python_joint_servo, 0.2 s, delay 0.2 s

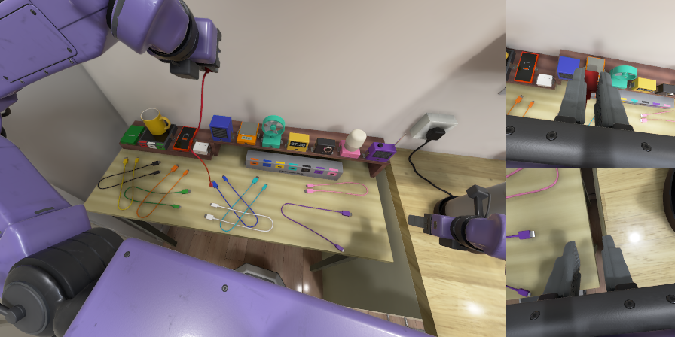R joints 136 119 40 135 37 88 -8, 407 -390 143, 44 5 -90, 11 -99 0, 28. L joints 131 61 92 127 46 116 32, 457 209 474, 72 8 -69, 12 -99 0, 16. Torso joints 826. Base. Head 16 57. Camera 117 19 679, 52 15 -84, 28 -96 0
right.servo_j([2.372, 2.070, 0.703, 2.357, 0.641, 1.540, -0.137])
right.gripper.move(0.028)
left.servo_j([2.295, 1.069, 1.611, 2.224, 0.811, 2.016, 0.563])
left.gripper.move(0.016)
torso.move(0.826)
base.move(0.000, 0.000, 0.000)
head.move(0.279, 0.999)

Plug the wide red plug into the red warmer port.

right.servo_j([2.372, 2.069, 0.702, 2.356, 0.640, 1.540, -0.137])
left.servo_j([2.296, 1.449, 1.560, 2.301, 0.846, 1.952, 0.302])
left.gripper.move(0.001)
